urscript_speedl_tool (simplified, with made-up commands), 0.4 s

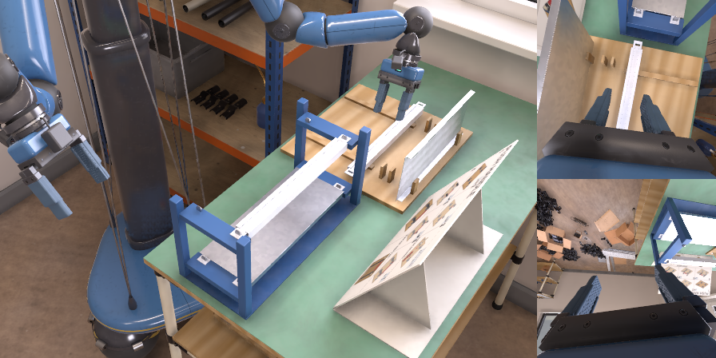R -300 705 721, 51 80 -30, 37 11 92, 94. L 310 929 1245, -22 90 -37, -79 5 61, 52. Camera 1070, 1 68 73, 100 -1 0

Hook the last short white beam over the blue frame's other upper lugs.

right: speedl(in_tool([0.000, 0.000, 0.000, 0.00, 0.00, 0.00]), a=5)
right: rq_move(0)
left: speedl(in_tool([-0.121, 0.020, 0.067, -0.11, 0.06, -0.02]), a=5)
left: rq_move(115)
